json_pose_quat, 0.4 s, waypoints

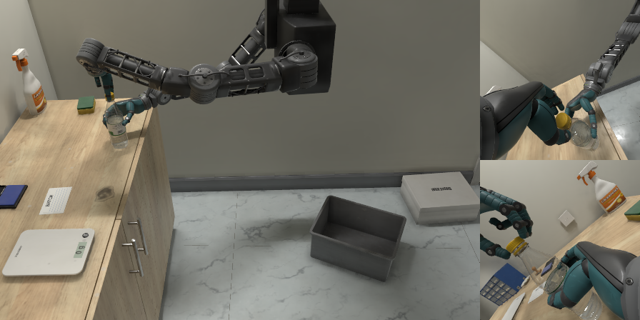R 692 142 902, 28 94 -17, 96 -29 0, 54, tips 15 11 125, 21 80 125, 4 80 125, -12 81 122. L 692 143 1017, 0 1 -100, -14 99 1, 41, tips 15 -19 124, 24 -75 125, 6 -74 125, -10 -40 61. Base. Camera 340 1612 1804, -5 -79 -61, -100 9 -3
{"right": {"position": [0.692, 0.142, 0.902], "rotation": [0.385, -0.613, -0.457, -0.517], "gripper": 0.054, "thumb": [0.015, 0.011, 0.125], "index": [0.021, 0.080, 0.125], "middle": [0.004, 0.080, 0.125], "ring": [-0.012, 0.081, 0.122]}, "left": {"position": [0.692, 0.143, 1.017], "rotation": [0.002, 0.072, -0.997, -0.006], "gripper": 0.041, "thumb": [0.015, -0.019, 0.124], "index": [0.024, -0.075, 0.125], "middle": [0.006, -0.074, 0.125], "ring": [-0.010, -0.040, 0.061]}, "base": [0.000, 0.000, 0.000]}

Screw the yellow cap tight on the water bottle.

{"right": {"gripper": 0.039, "thumb": [0.015, 0.044, 0.118], "index": [0.020, 0.061, 0.122], "middle": [0.004, 0.070, 0.123], "ring": [-0.012, 0.076, 0.121]}, "left": {"position": [0.691, 0.143, 1.017], "rotation": [0.001, 0.322, -0.947, -0.002], "middle": [0.006, -0.075, 0.125], "ring": [-0.010, -0.040, 0.066]}}
